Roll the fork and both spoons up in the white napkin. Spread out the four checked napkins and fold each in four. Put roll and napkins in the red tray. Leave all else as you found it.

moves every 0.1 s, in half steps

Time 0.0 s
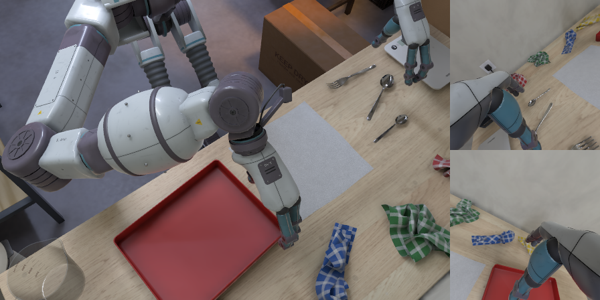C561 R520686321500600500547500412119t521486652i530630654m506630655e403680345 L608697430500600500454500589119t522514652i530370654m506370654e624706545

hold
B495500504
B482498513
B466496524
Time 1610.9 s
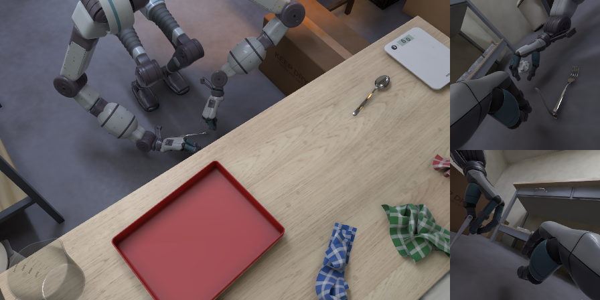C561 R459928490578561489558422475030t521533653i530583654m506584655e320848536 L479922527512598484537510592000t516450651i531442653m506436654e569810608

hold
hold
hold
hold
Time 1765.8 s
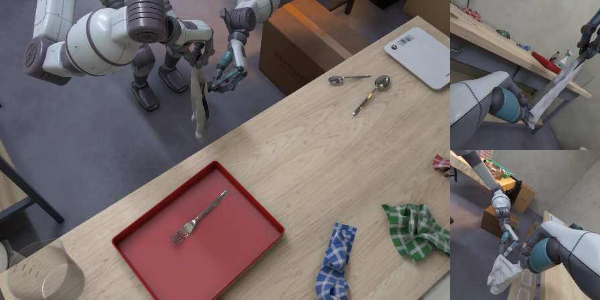C561 R476704434501600502584498554000t522554653i531564655m506558653e370715443 L489755456431545443437502578000t519446653i532437655m505441653e553753613

R499498494508530497500 L557460530503506484500e558418528
R501498494509532495500 L557456530506506482500e556412525
R499496494507532495500 L554454525506506482500e548418521
R498496496507530495500 L546456520504506482500e539428516
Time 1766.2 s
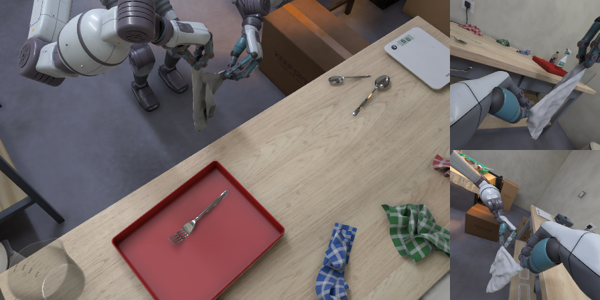C561 R476703433505600507594493533000t522554653i531564655m506558653e364717444 L501747463435555447440507580000t519445653i532437655m505441653e563737619

R498496496507528493500 L539456514504504480500e531436509
R499496494505528490500 L535456509504504480500
R499496494505528490500 L533456507504506480500
R499496494507528491500 L531456507504506478500
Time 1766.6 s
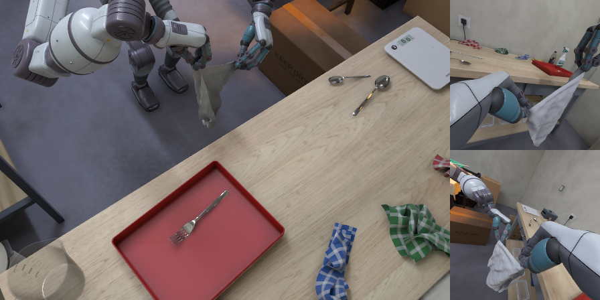C561 R476702432512599509598487513000t522554653i531564655m506558653e358719445 L509738465442564450445514582000t519445652i532437655m505441653e569724621

R499496492507528491500 L530454505502504478500
R499496494507528489500 L528454503502504478500
R501496494507528489500 L526452500502506478500
R501496494507528489500 L524452500502506478500e515452491
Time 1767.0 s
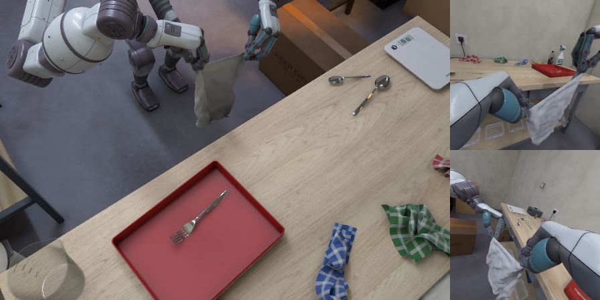C561 R477701431521597511598480491000t522554653i531564655m506558653e353722447 L515729466452574453450522584000t519445652i532437655m505441653e572715620

R501496494505526488500 L522454498502504478500e513456489
R501496494505528488500 L518452496502502478500t506469485e510462483
R501496494505530488500 L517446492500502478500e508466481
R499500494503530486500 L515440491498502478500e508466481
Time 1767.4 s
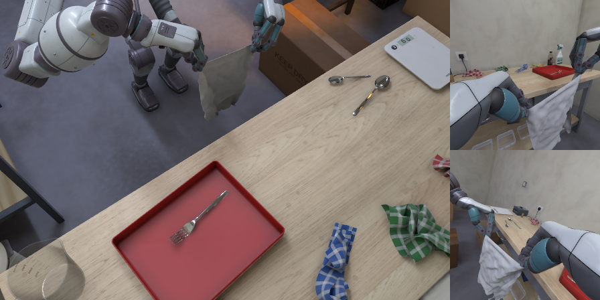C561 R477700429531594510592473471000t522554653i531564655m506558653e348725449 L520719465463581454456528585000t519445652i532436655m505441653e575707617

R499500494499532486500e467514513 L515440491498500478500e506468478
R500500496499532486500 L515438489498498478500e506470478
R502496498497532486500 L515440489496498478500e504472478
R502500498497528486500 L513446491496496480500e504476480
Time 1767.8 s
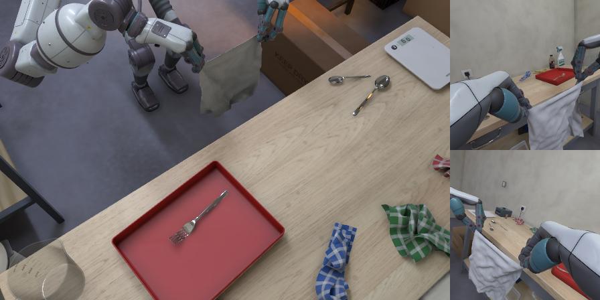C561 R478700428542591501579464451000t522555653i531564655m506558653e342728452 L524706463477585452461537584000t519444652i532437655m505441654e576700612

R502500498497522488500 L509458493496498484500e502480484
R500500498497518492500 L507468493497498488500e501482486
L504482496
hold
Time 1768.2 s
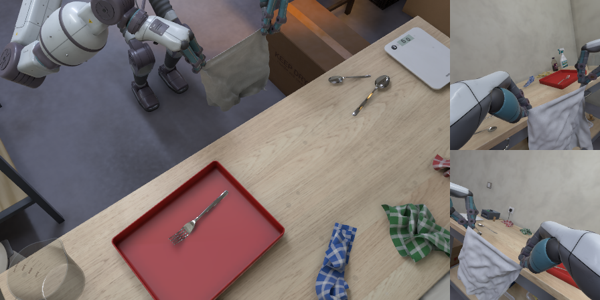C561 R478699427548588494570458442000t522555653i531564655m506558653e341731454 L525699462485586450463542583000t519444652i532437655m505441654e576697610

hold
R500500498500500500500
hold
R500500500
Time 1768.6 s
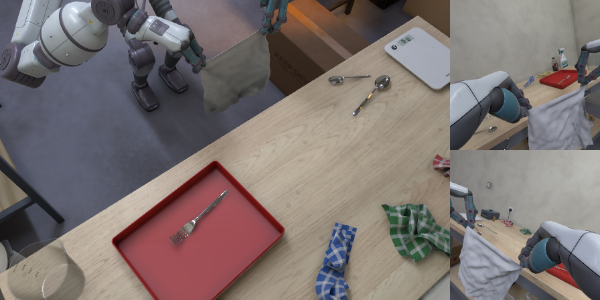C561 R478699427548588494570458442000t522555653i531564655m506558653e341731454 L526699462485585450463542583000t519444652i532437655m505441654e576697610

hold
hold
hold
hold
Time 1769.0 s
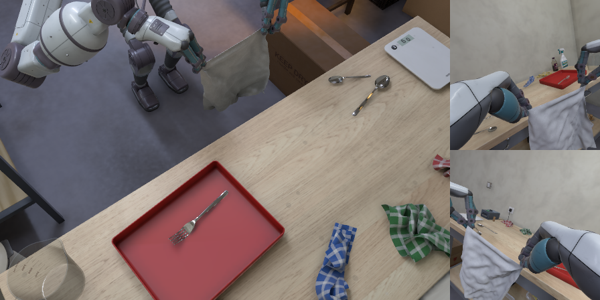C561 R478699427548588494570458442000t522555653i531564655m506558653e341731454 L526699462485585450463542583000t519444652i532437655m505441654e576697610

hold
hold
hold
hold
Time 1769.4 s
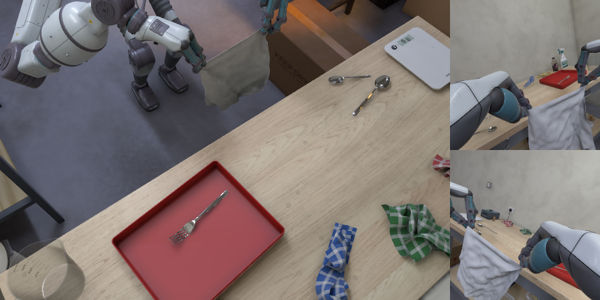C561 R478699427548588494570458442000t522555653i531564655m506558653e341731454 L526699462485585450463542583000t519444652i532437655m505441654e576697610

hold
hold
hold
hold
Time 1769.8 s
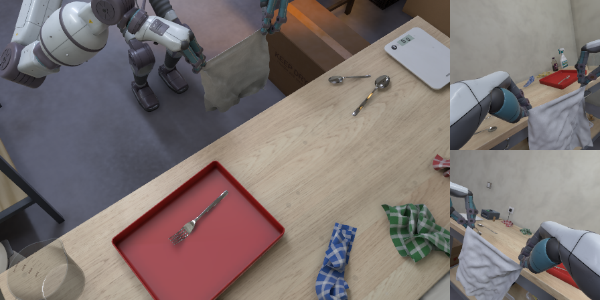C561 R478699427548588494570458442000t522555653i531564655m506558653e341731454 L526699462485585450463542583000t519444652i532437655m505441654e576697610

hold
hold
hold
hold
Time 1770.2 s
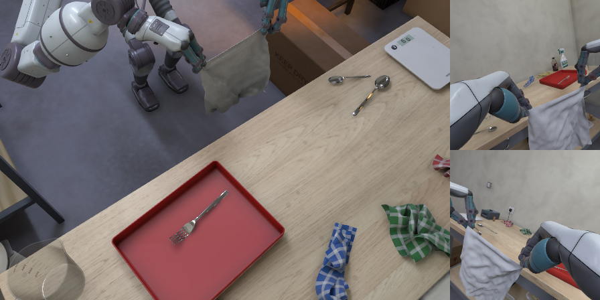C561 R478699427548588494570458442000t522555653i531564655m506558653e341731454 L526699462485585450463542583000t519444652i532437655m505441654e576697610

hold
hold
hold
hold
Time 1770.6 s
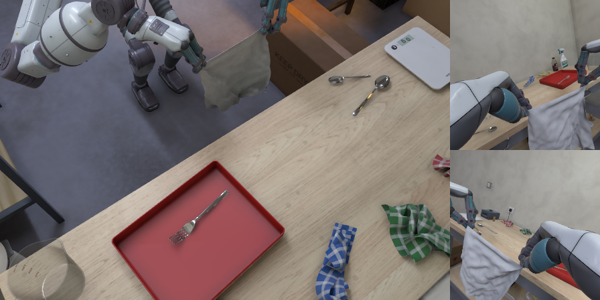C561 R478699427548588494570458442000t522555653i531564655m506558653e341731454 L526699462485585450463542583000t519444652i532437655m505441654e576697610

hold
hold
hold
hold
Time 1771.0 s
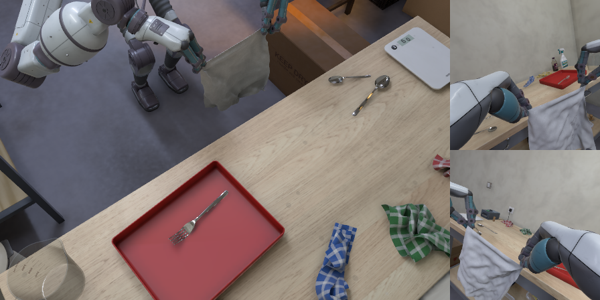C561 R478699427548588494570458442000t522555653i531564655m506558653e341731454 L526699462485585450463542583000t519444652i532437655m505441654e576697610

hold
hold
hold
hold
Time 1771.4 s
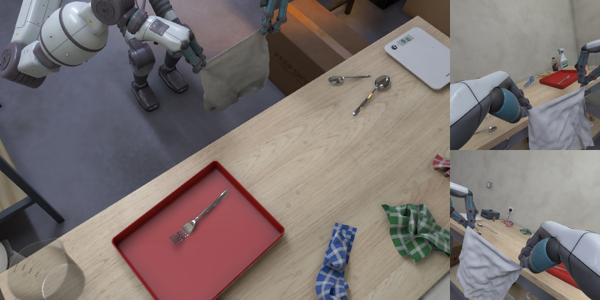C561 R478699427548588494570458442000t522555653i531564655m506558653e341731454 L526699462485585450463542583000t519444652i532437655m505441654e576697610

hold
hold
hold
hold
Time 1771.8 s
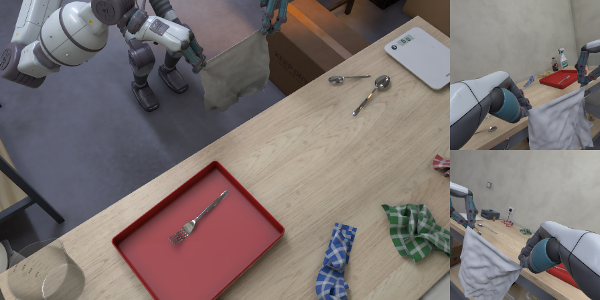C561 R478699427548588494570458442000t522555653i531564655m506558653e341731454 L526699462485585450463542583000t519444652i532437655m505441654e576697610

hold
hold
hold
hold
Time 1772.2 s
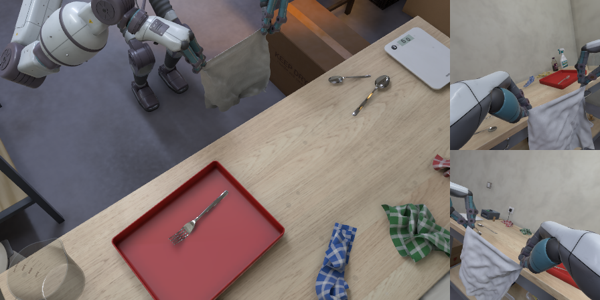C561 R478699427548588494570458442000t522555653i531564655m506558653e341731454 L526699462485585450463542583000t519444652i532437655m505441654e576697610

hold
hold
hold
hold
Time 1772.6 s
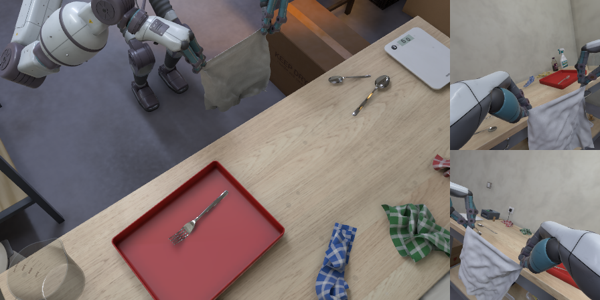C561 R478699427548588494570458442000t522555653i531564655m506558653e341731454 L526699462485585450463542583000t519444652i532437655m505441654e576697610

hold
hold
hold
hold
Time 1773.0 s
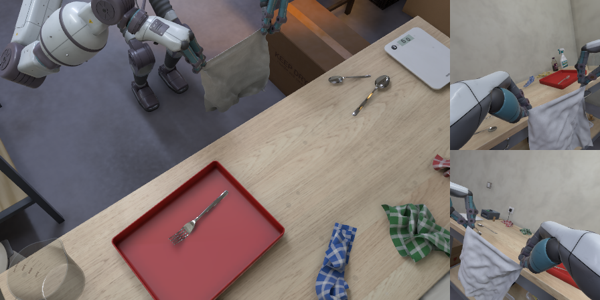C561 R478699427548588494570458442000t522555653i531564655m506558653e341731454 L526699462485585450463542583000t519444652i532437655m505441654e576697610

hold
hold
hold
hold
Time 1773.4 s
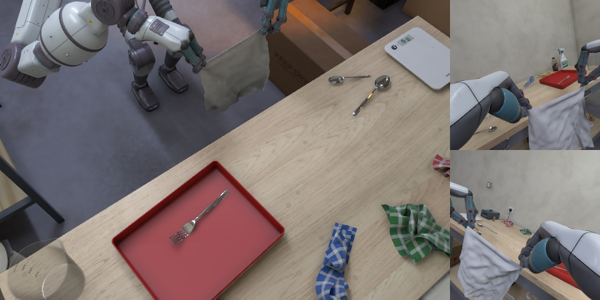C561 R478699427548588494570458442000t522555653i531564655m506558653e341731454 L526699462485585450463542583000t519444652i532437655m505441654e576697610

hold
R512502505500502502500 L512502505500498498500
R525506510 L523506510504498496500
R539508516500504504500 L537508516507496495500
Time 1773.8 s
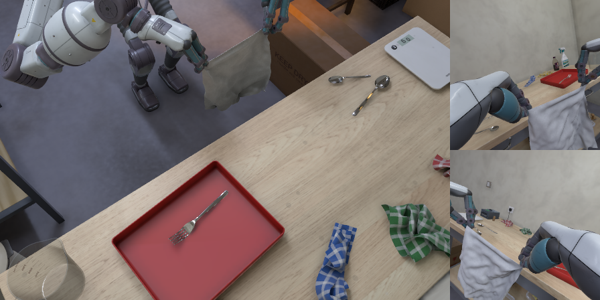C561 R480700428547588493570458441000t522555653i531564655m506558653e344732453 L528700463487586451463542583000t519444652i532437655m505441654e576697611

R544510520499506506500 L544510518509496493500
R546510520499506508500 L546510520509496491500
R544510520499504506500 L544508520509494491500
R537508516500504504500 L537506516507496493500
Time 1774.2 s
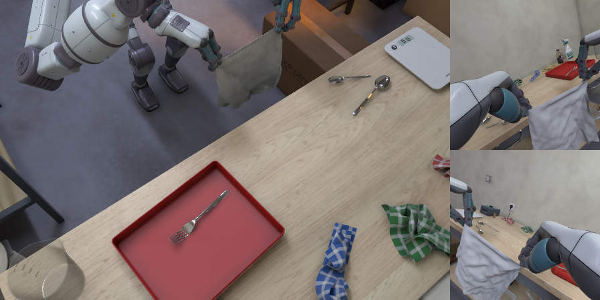C561 R490702432543590492569462439000t522555653i531564655m506558653e355732451 L537702467493589456463539584000t519443652i532437655m505441654e577695616

R527506513500504504500 L527506511505498494500
R515504507 L515504507504498496500e501490508
Le502490504
hold
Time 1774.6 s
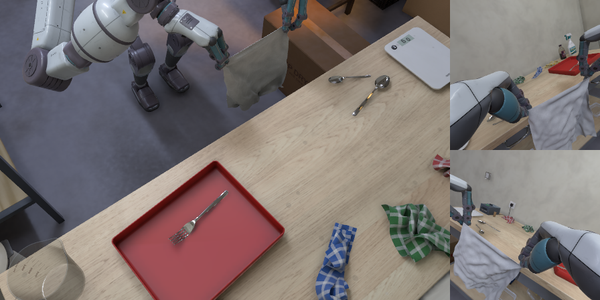C561 R493703434541591491569463438000t522555653i531564655m506558653e360733451 L541703468496591458463538585000t519443652i532437655m505440654e577693618

hold
hold
B501500500
B506499500
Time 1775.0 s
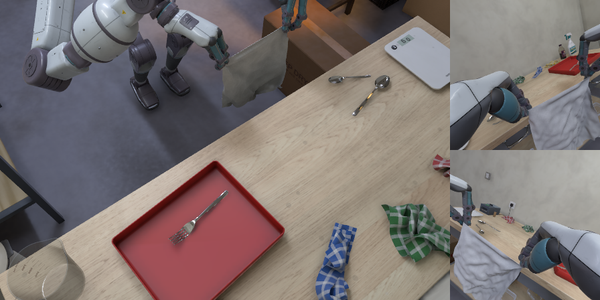C561 R493703434541591491569463438000t522555653i531564655m506558653e360733450 L541703468497591458463537585000t519443652i532437655m505440654e577693618

B516497500
B528495500
B539493500
R505506492 B549492500
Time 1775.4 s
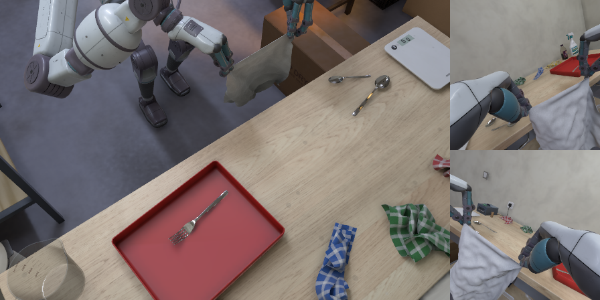C561 R498703424541591491569462438000t522555653i531564655m506558653e365733441 L546702459497591458463538585000t519442651i532437655m505440654e582693608

B556490500
B562489501
B565489501
B568489500
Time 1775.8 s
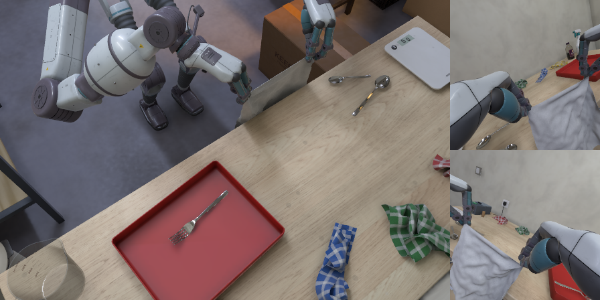C561 R509703401541591491569463438000t522555653i531564655m506558653e376733418 L557703436497591458462538585000t519442651i532437655m505440654e593693585

B568488500
B566488500
B561489500
B556490500
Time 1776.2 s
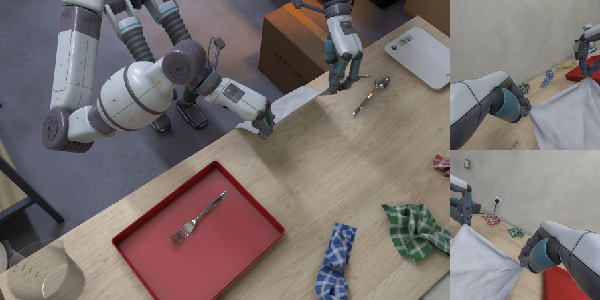C561 R522704375541591491569463438000t522555653i531564655m506558653e389733392 L570703410497591459462537585000t518442651i532437655m505440654e605693560

B549492500
B540493501
B530495500
L498496504498500500500 B519497500
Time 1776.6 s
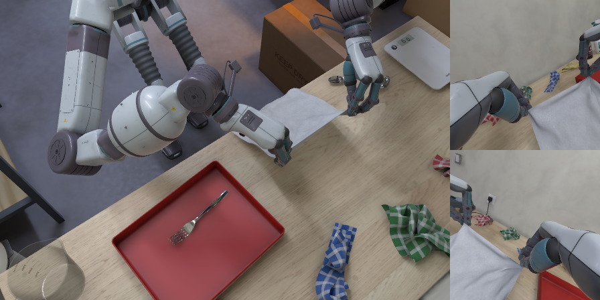C561 R530704359541591491569463438000t522555653i531564655m506558653e397733376 L578703394496591459462537585000t518442651i532437655m505440654e613693544

hold
Lt507473487
hold
hold
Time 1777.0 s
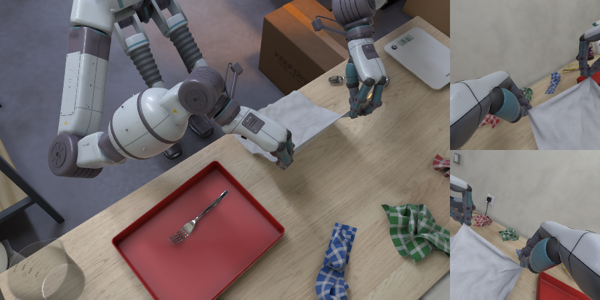C561 R531703358541591491569463438000t522555653i531564655m506558653e398733375 L579703393496591458462538585000t518441651i532437655m505439654e614693542

hold
hold
hold
hold
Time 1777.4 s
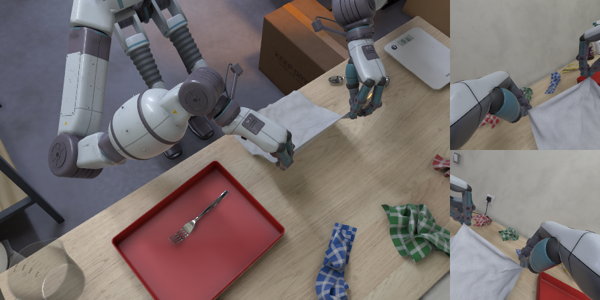C561 R531703358541591491569463438000t522555653i531564655m506558653e398733375 L579703393497591458462538585000t518441651i532437655m505439655e614693542

hold
hold
hold
hold
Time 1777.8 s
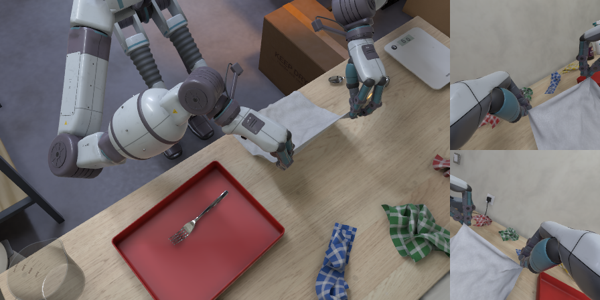C561 R531703358541591491569463438000t522555653i531564655m506558653e398733375 L579703393497591458462538585000t518441651i532437655m505439655e614693542

hold
L500500500
hold
hold
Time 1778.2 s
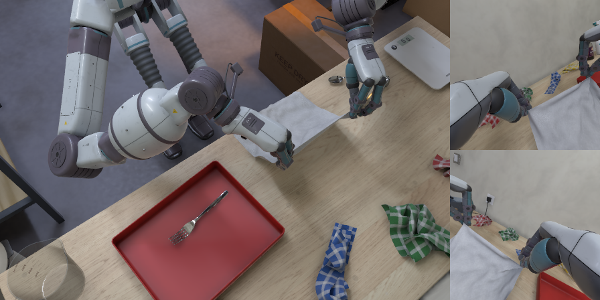C561 R531703358541591491569463438000t522555653i531564655m506558653e398733375 L578703393497591458462538585000t518441651i532437655m505439655e614693542

hold
hold
hold
hold
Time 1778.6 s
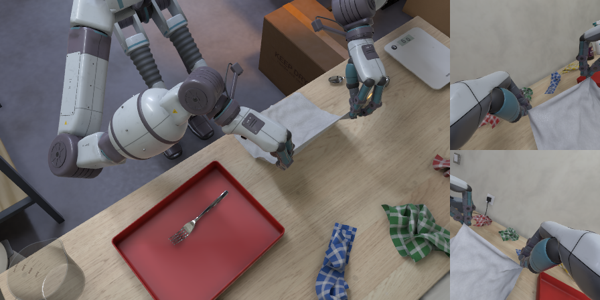C561 R531703358541591491569463438000t522555653i531564655m506558653e398733375 L578703393497591458462538585000t518440651i532437655m505439655e614693542

hold
hold
hold
hold
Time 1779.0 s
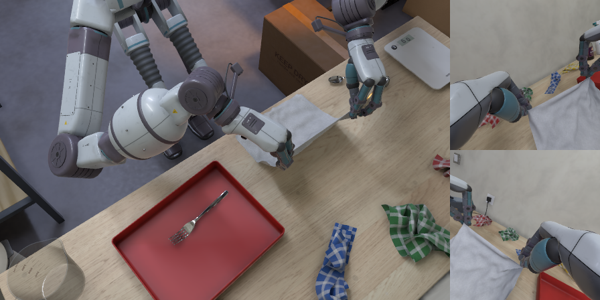C561 R531703358541591491569463438000t522555653i531564655m506558653e398733375 L579703393497591458462538585000t518440651i532437655m505439655e614693542

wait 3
R505506494502500502500 L505506494502500500500
R509514489501500506500 L509514489506500501500
R514520483503502508500 L512522481510500501500
R516524479505502511500 L514524477512498503500
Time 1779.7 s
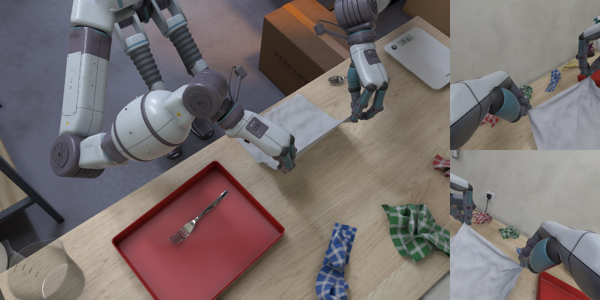C561 R532705357539592492570465437000t522555653i531564655m506558653e400732374 L580705392496592461462535586000t518440651i532437655m505439655e614693540

R516526475505502511500 L516526475512498503500
R519528474505500513500 L519530474514498501500
R521530474507500515500 L519532472516500502500
R521532474507502515500 L521532472516500503500
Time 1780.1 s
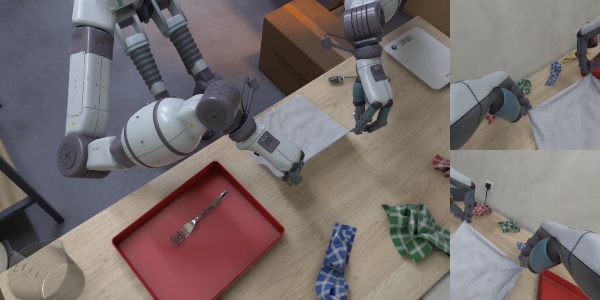C561 R536712351529596497572476435000t522555653i531564655m506558653e405731373 L583712386495596471461525589000t518440651i532437655m505438655e613694532

R521530474507502515500 L521530472516498503500
R521530474507502515500 L521530474516498503500e496492459
R521528474507500515500 L519528474518500502500
R521528474508500517500 L519528472518500502500
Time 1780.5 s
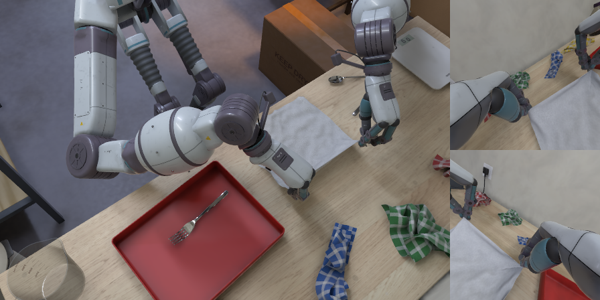C561 R540718346519598502574487434000t522555653i531564655m506558653e413729372 L588718380492598483460513591000t518440651i532437655m505438655e612693523

R521528474510500519500 L519530472520498504500
R523530472510500519500 L521532470522498506500
R525532472510500521500 L523530470524500504500
R523528472510500521500 L521530470524500504500
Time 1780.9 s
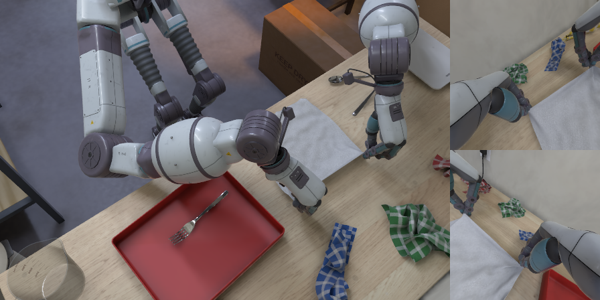C561 R544725340504599510574503433000t522555652i531564655m506558653e423724371 L592725375489599499460496591000t518440651i532437655m505438655e610692511

R521526474510500519500 L519528474522500504500
R518524476510500517500 L516526477520500504500
R514520481507500515500 L514518481516500503500
R511514487505500511500 L509512485512500501500e487488465
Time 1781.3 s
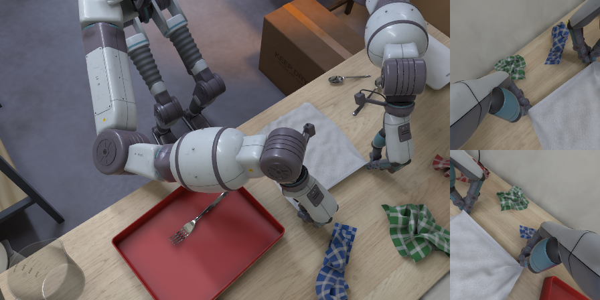C561 R547730336491598518573518434000t522555652i531564655m506558653e432720371 L595730370485598513460482590000t518440651i532437655m505438655e606691500

R505506492 L507506493
hold
hold
L500500500
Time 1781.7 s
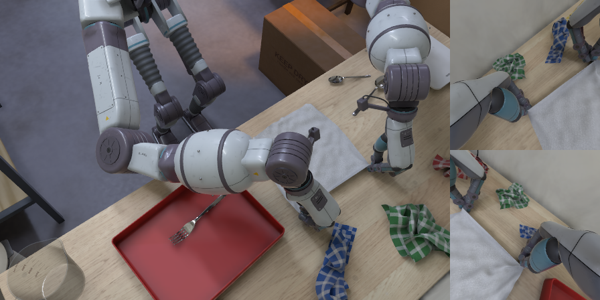C561 R548731335490598519573521434000t522555652i531565655m506558653e434719371 L595731369485598516460479589000t518440650i532437655m505438655e605690498

hold
Rt504531485 Li496524488
Rt502521490i498485493m501499497 Lt506485493i497516493m502506496
Rt500498498i499505499m500513500 Lt504508500i499498498m500492499
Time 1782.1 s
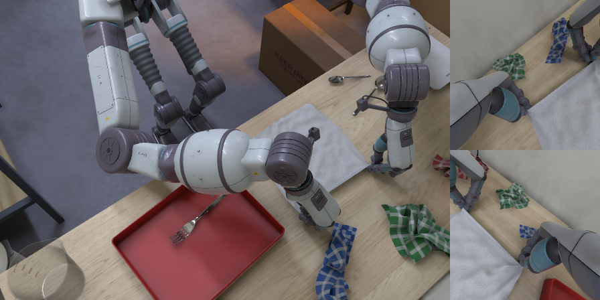C561 R548731335490598519573520434000t522556652i532566655m506560653e434719371 L595731369486598516460479589000t519439650i533437655m505437655e605690498

Rt500482501i500515500m500520502 Lt505518502i498483500m500486500
Rt499478502i500515500m500517501 Lt503528504i498481501m500483500
Rt499478502i499513500m500516501 Lt504533505i497480500
Rt499490500m500508500 Lt500516502i498491500m501492500
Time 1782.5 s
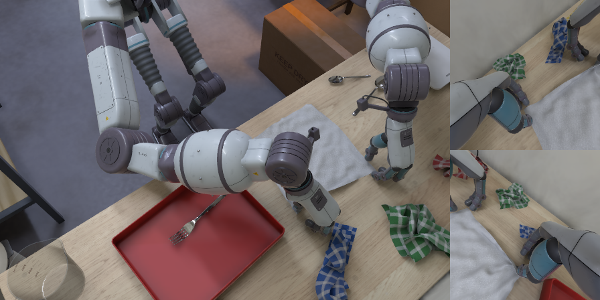C561 R548731335490598519573520434024t522536653i531581655m506579654e434719371 L595731369486598516460480589025t522465653i530418655m505421655e605690498

R500500500t500497500m500504501 Lt500503500i499498499
hold
hold
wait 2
R505482492 L507482495
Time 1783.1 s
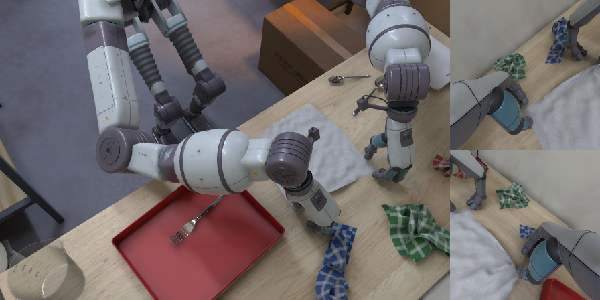C561 R548731335490598519573521434031t521532653i530584655m506584655e434719371 L595731369486598516460479589031t522468653i529416654m506417655e605690498

R507466485 L513464489
R501456486498500500500 L513456493
R491460491 L508462501498502498500
R478456494494502497500e477482490 L505462509494506495500
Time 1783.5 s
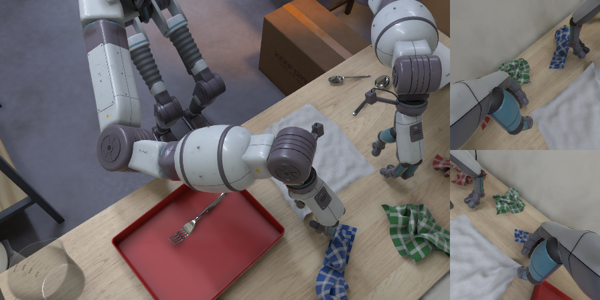C561 R547722332490598518573520434031t521533653i530584655m506584655e436714370 L598722368487598515461481590031t522468653i529416654m506417655e605687496

R468458495490502495500 L507462513491508493500
R458458494487502493500 L508464517489510491500
R456460494487502491500 L508466519487510491500e515490536
R454466496487502493500 L508472519487510491500e515492538
